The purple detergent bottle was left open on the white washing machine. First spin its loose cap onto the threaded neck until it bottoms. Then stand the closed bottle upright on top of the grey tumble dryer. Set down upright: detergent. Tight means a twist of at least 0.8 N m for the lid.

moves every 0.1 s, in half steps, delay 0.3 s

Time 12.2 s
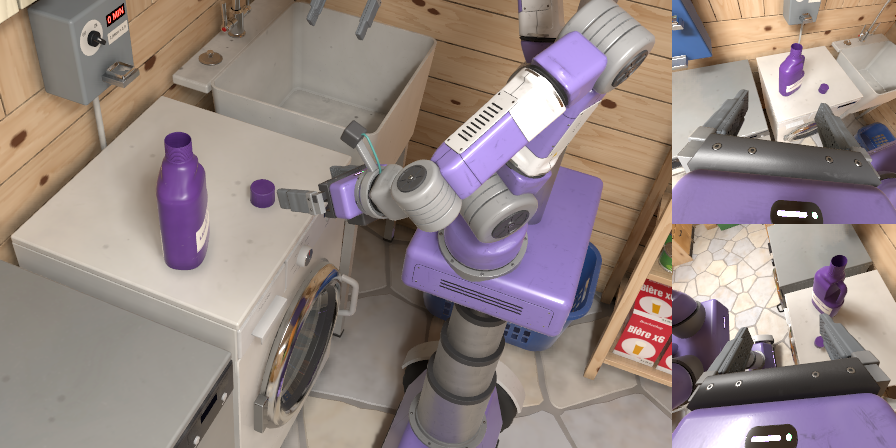C543 R512689584467564430411502545094e598630597 L503688467437550560573511568094e594624469

hold
R493520500507492500500 L477496515
R481550499516480502500 L439492539500498497500
R470570498522474504500 L411490557501496496500
R467576498525472503500 L403490561501496496500
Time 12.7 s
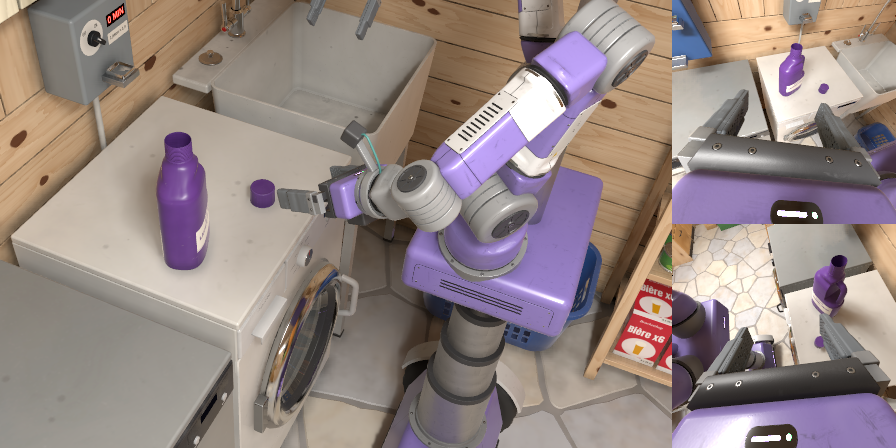C543 R512691584468565431410501543094e596630597 L501688468437550560573511568094e594624469

R470576498525472503500 L409490560501496496500
R472574497525472503500 L413494561
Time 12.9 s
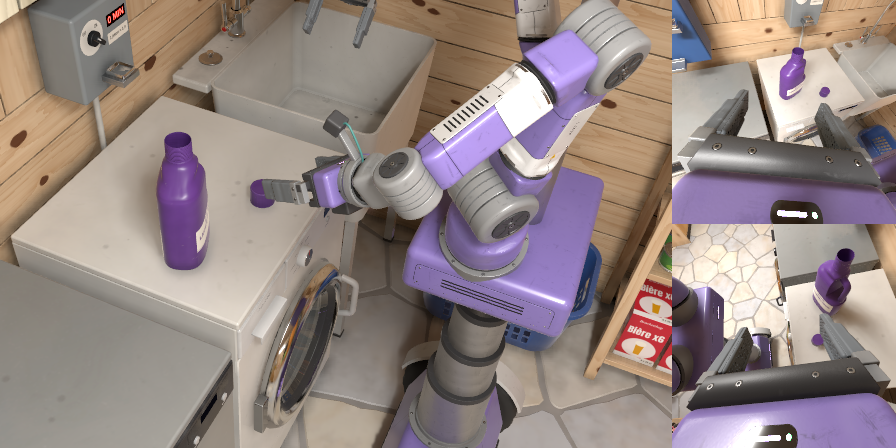C543 R510696583473569433407498536094e593631598 L495687473437551559572510568094e592623468

R471576499525472503500 L416504567501496498500
R468578499525472503491 L420518572501494496491
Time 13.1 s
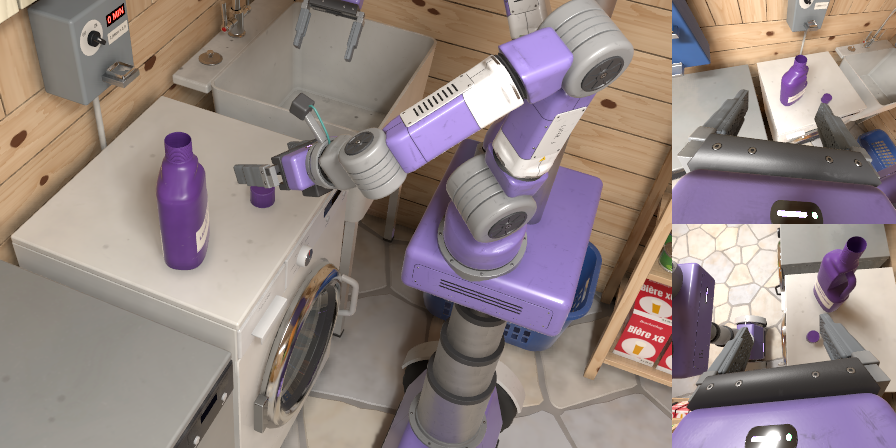C543 R505707583480576438403493523094e584635599 L482686481438552558572508569094e584623464

R467580501525474503500 L429532577
R470582500525474503500 L441544581500496497500
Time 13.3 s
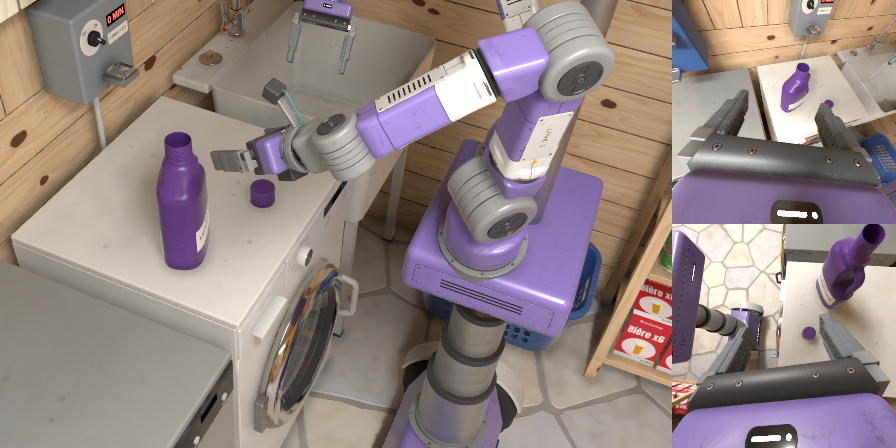C543 R503715583486581443401491511094e577637599 L473686488438552558571507570094e576623461

R470582500525472503500 L452554579501496496500
R470584500525472503500 L460562578501496496500
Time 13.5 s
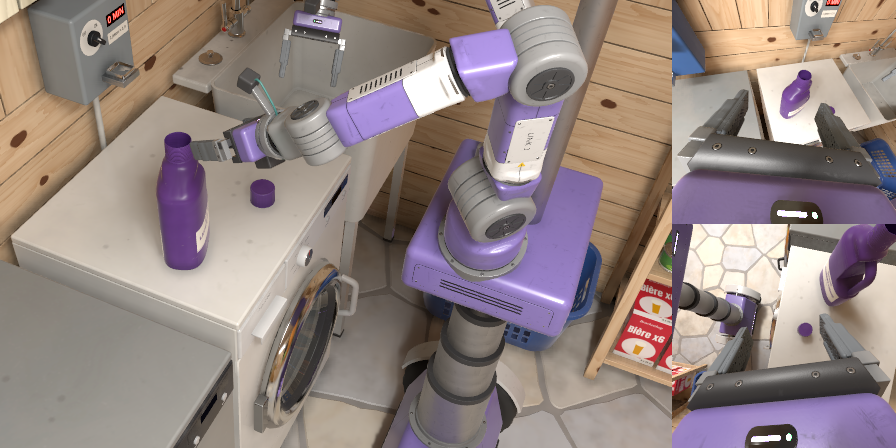C543 R499724583490586450401489500091e570641598 L465690496438553557570505571094e568624459

R472578501522476504500 L470564572501496498500
R476566502518480503500 L481558560501496498500
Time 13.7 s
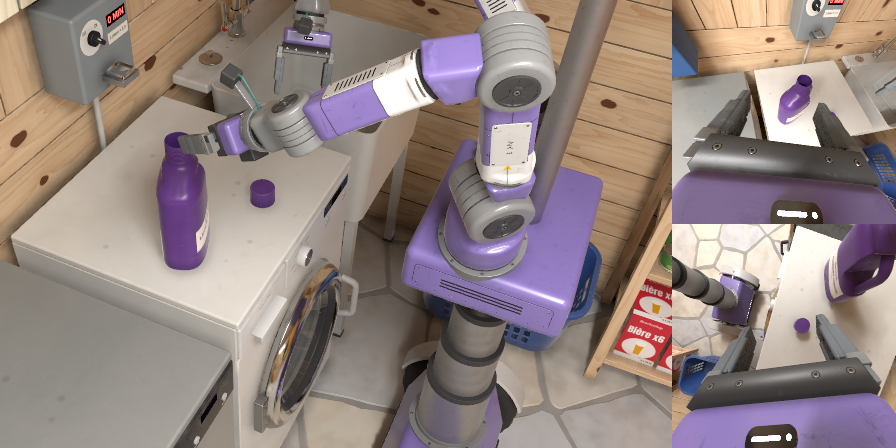C543 R496733583494590457401488488085e564645596 L459695505438554556569504572085e559626457

R480558500516482502500 L488552551500498497500
R480558500518480503500 L489552552500498497500
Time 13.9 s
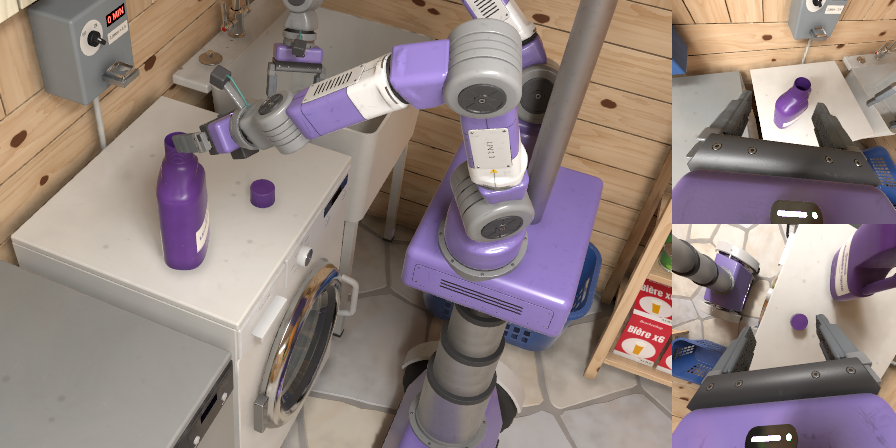C543 R493740583497593463403488480085e561647595 L456701511438555556568503573085e555628457

R476566499519478504500 L485558554500498497500
R473572500520478503500 L482562559500498497500e443516565
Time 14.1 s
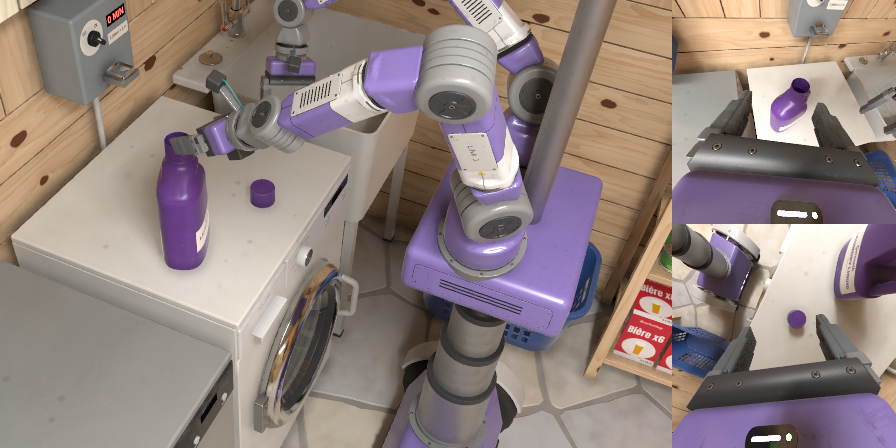C543 R491747583499595468405489472085e556651594 L454707517437555555567502574085e547630457

R470580503520476503500 L480568565500496497500e441520581
R469586502522474504500 L482566569500496497500e444524583
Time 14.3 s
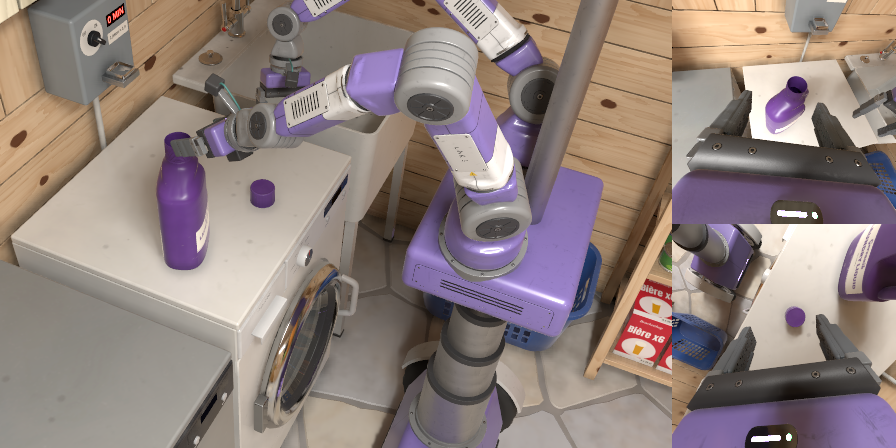C543 R488755583500597477408491462085e549656590 L453714525438556555567501574085e538634461

R468590504525472503500 L489544542e466518557
R467582501525474503500 L497514515e489506522
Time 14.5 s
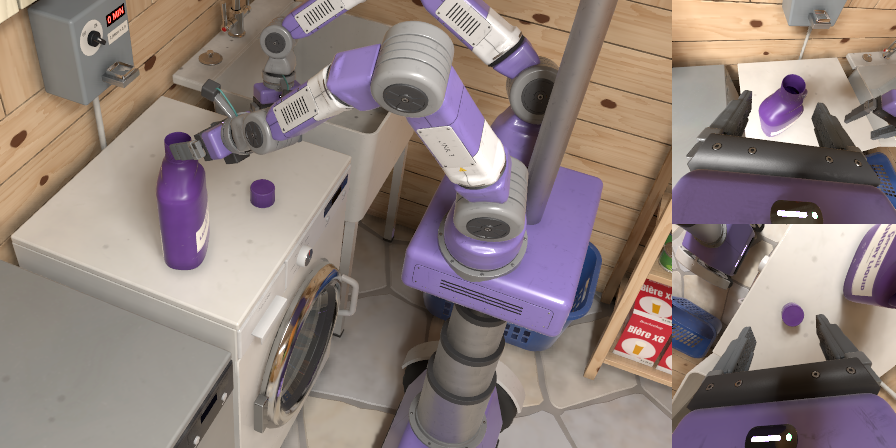C543 R484764583501599484412493453085e544662587 L450721532438557554566500575085e531636470

R481550499515484503500 L501500498
hold
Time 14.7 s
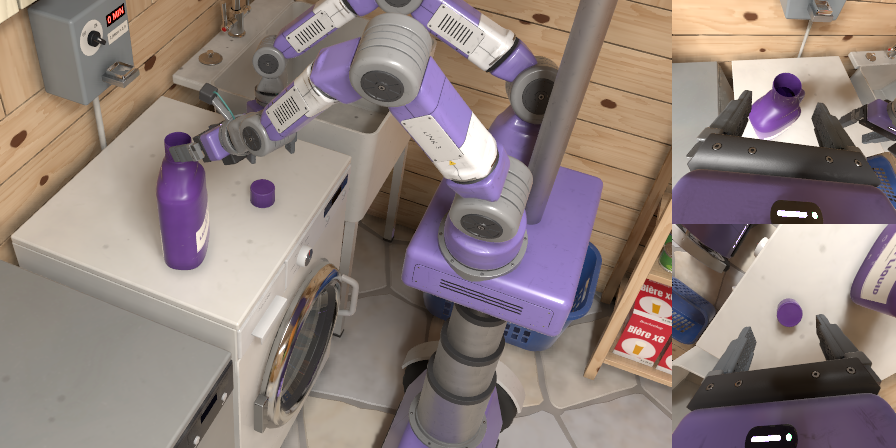C543 R482771583501600491416496446085e542665586 L449727537438558554566500575085e528637474

hold
hold
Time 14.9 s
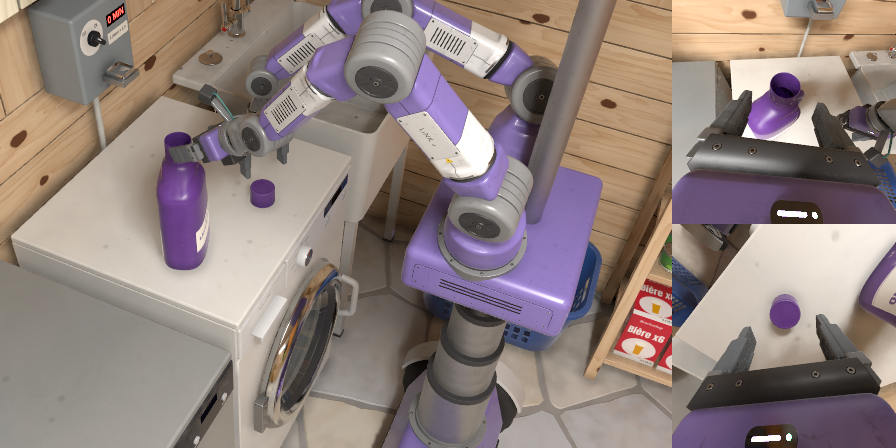C543 R478780583501600499422500438085e536674580 L449727537438557554565500576085e527638477

L498500499
hold
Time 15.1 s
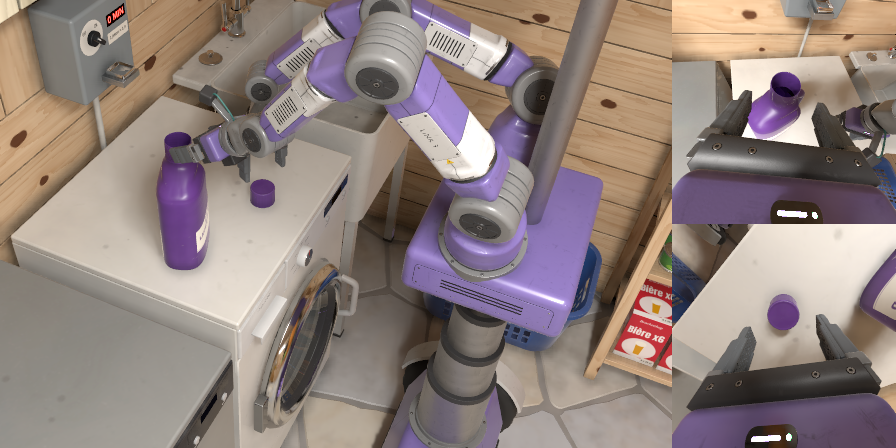C543 R478780583500600500422500437085e536674580 L449727537438557554565500576085e527638477

hold
hold
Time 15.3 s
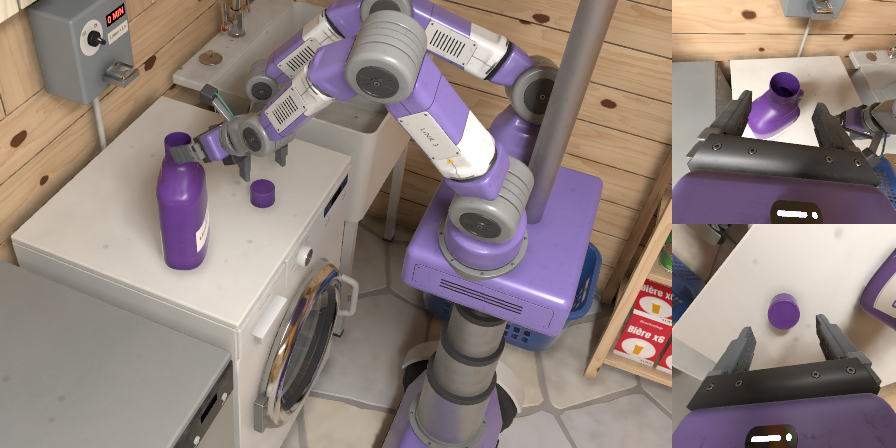C543 R478780583500600500422500438085e536674580 L449727537438557553565500576085e527638477

R500528500 L483514517
R500554500 L463530530
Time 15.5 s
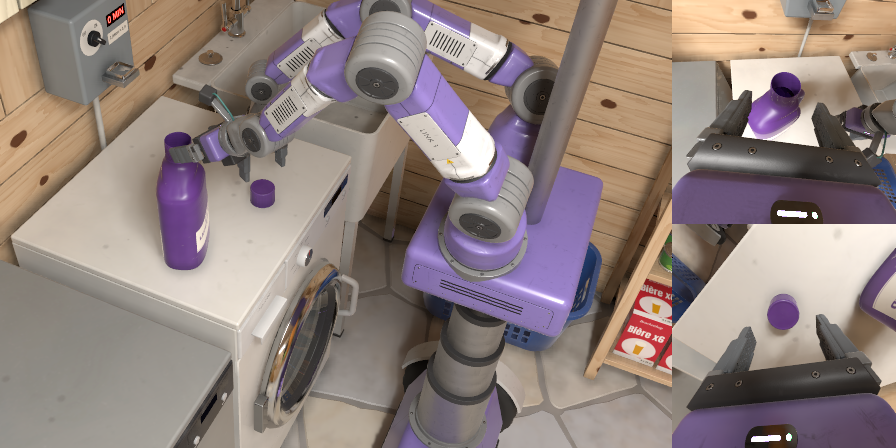C543 R478780583500600500422500438085e536674580 L449727537438557554565500576085e527638477

R499564502 L461534533e466530542
R499556502 L467528528
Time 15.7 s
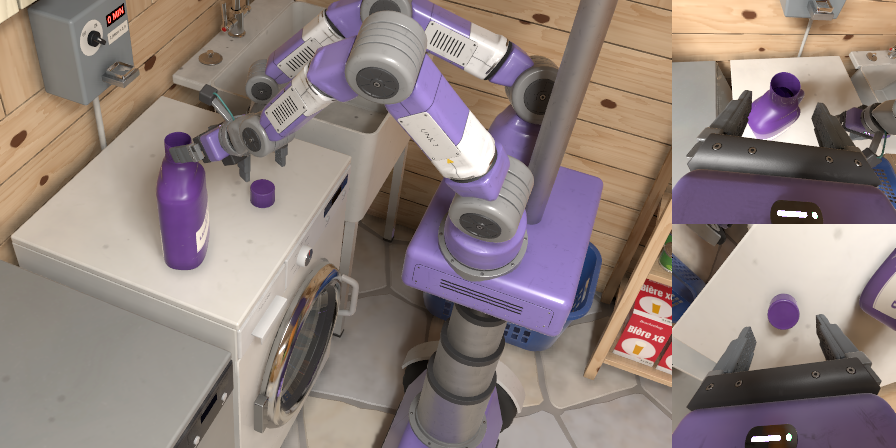C543 R478782583500600500422499438085e536675580 L448728538438557554565500576085e525639478

R502546501 L475522524
R503538500 L476522519
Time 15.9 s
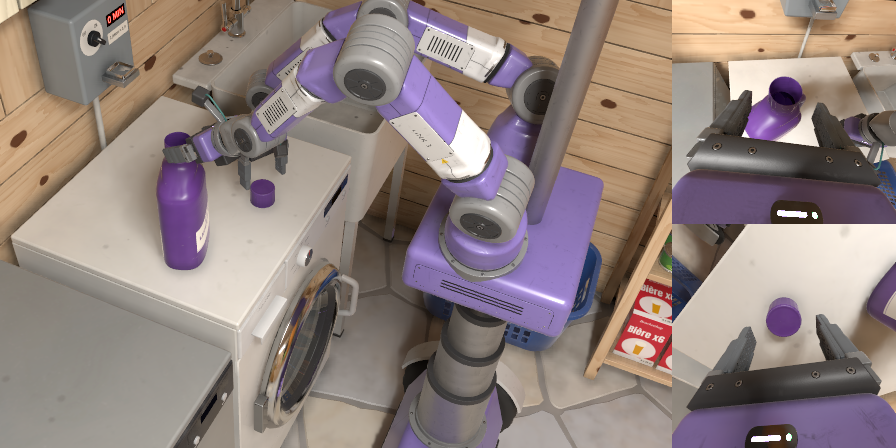C543 R478789583500600499422500438085e534680580 L443732542438558553565500576085e521643482

R500536500 L475522521
R499534502 L475522521
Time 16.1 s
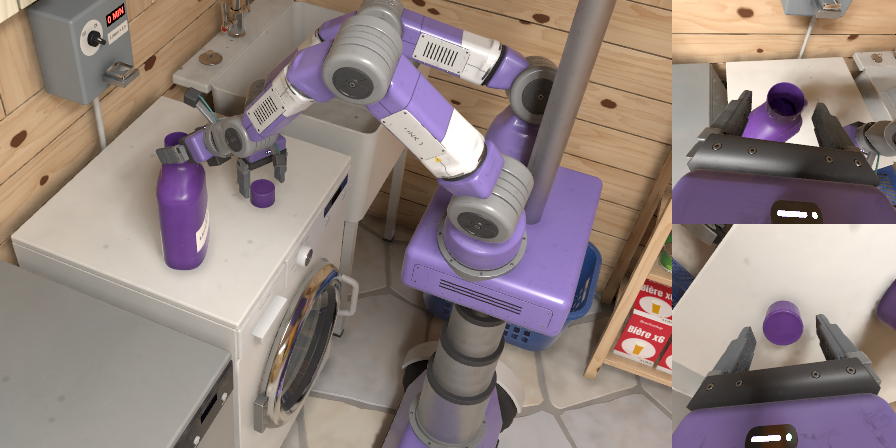C543 R478794584500600499422500438085e533684580 L440735545438558554565500576085e519645485

R499520502 L485514514
hold
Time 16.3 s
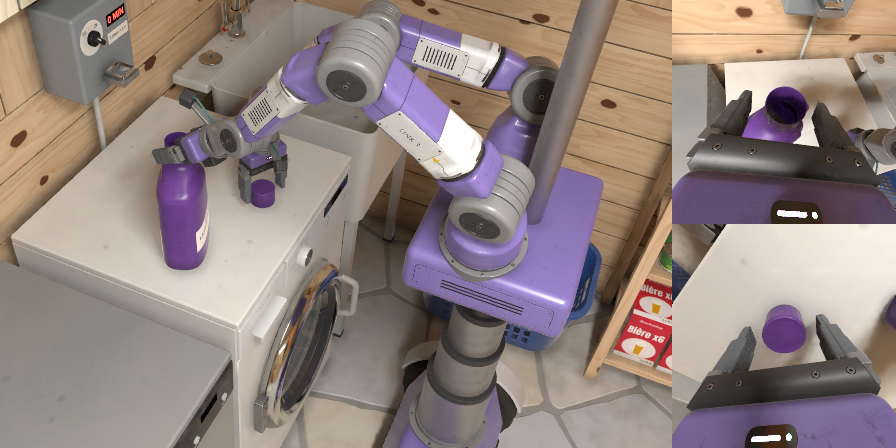C543 R479798583500600499422500438085e532688580 L437737547438557554566500576085e516648487

R501498498
hold
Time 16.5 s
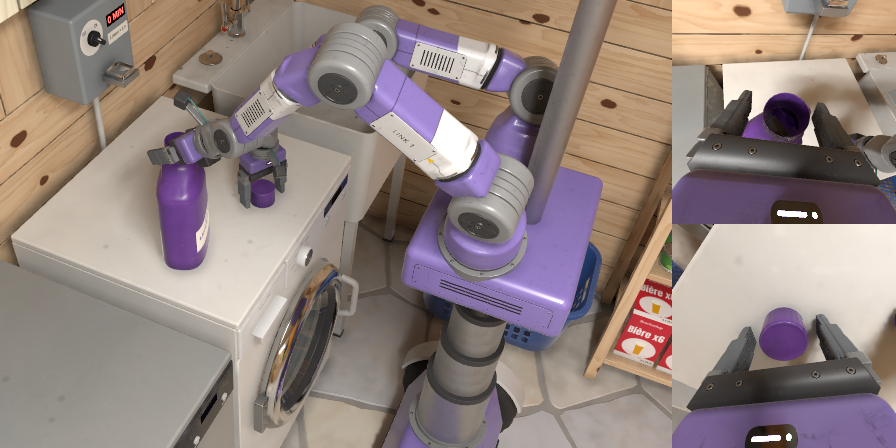C543 R478801584500600499422500438085e532689580 L435739549438558554566500576085e515649488

hold
R500500500500500500460 L500500500500500500460
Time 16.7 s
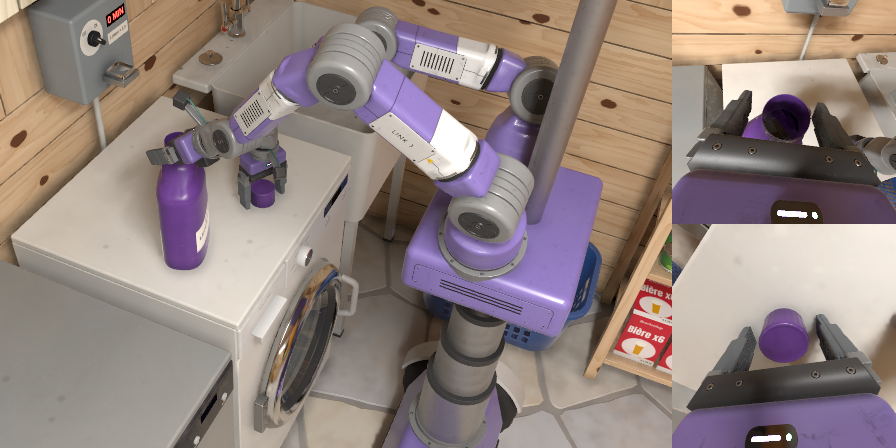C543 R479801584500600499422500438085e532690580 L435739549438557554565500576085e514650489

R500500500500500500460 L500500500500500500460
R500500500500500500460 L500500500500500500460
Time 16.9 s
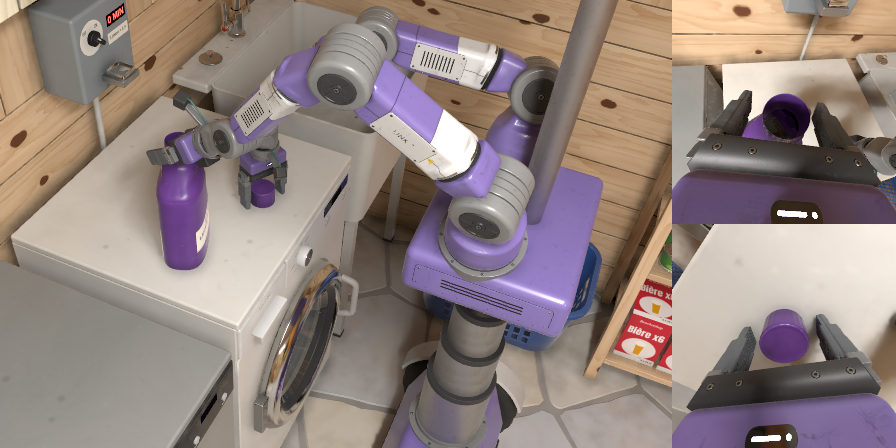C543 R478801583500600499422500438085e532690580 L435739549438557554565500576085e514650489

R500500500500500500460
R500500500500500500460 L500500500
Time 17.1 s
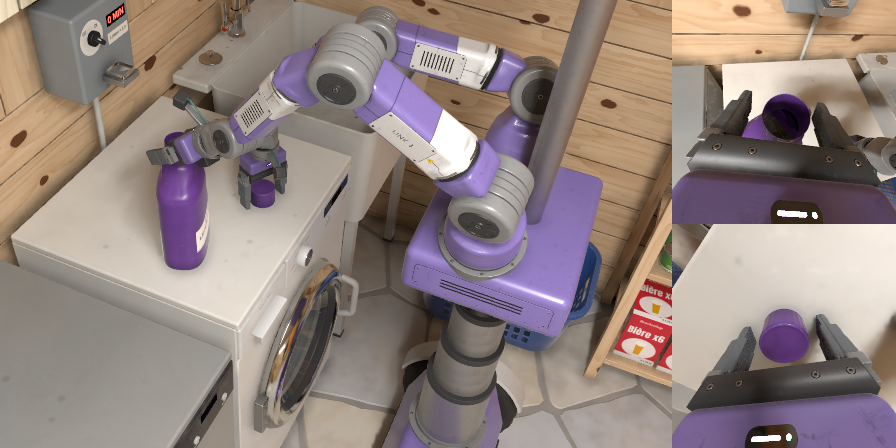C543 R479801584500600499422500438085e532690580 L435739549438557554565500576085e514650489

R500500500500500500490 L500500500500500500460
R500500500500500500490 L501500498500500500460
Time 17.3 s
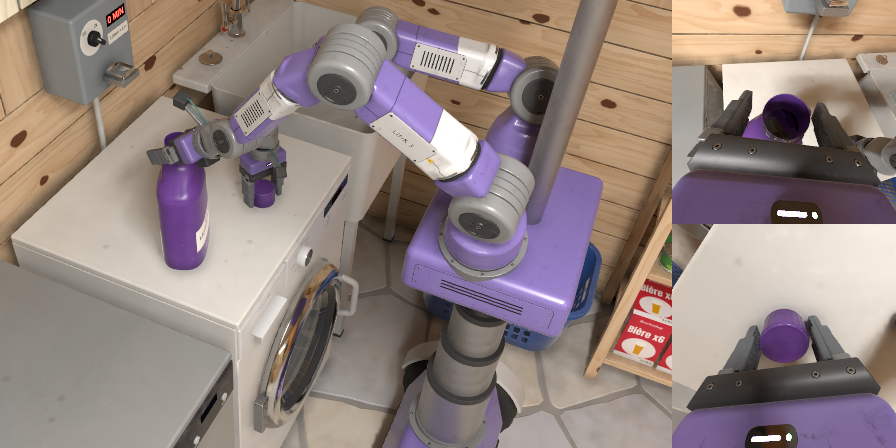C543 R478801584500600499422500438058e532690580 L435739549438557554565500576069e514650489

R500500500500500500490 L500500497500498500490
L500500497500498500490
